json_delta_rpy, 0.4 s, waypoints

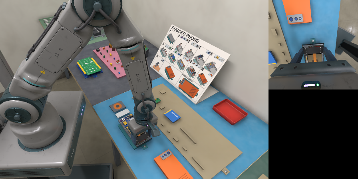R 430 37 850, -1 0 -100, -86 -50 1, 70. Base. Camera 380 -394 1523, 3 74 -68, 100 -4 0

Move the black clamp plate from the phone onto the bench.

{"arm": {"position": {"x": 0.1, "y": -1.9, "z": 11.6}, "rotation": {"roll": 0.0, "pitch": 0.0, "yaw": -0.4}, "grip": 0.55}, "base": {"forward": 0.1, "left": 0.0, "turn_left": 0.0}}
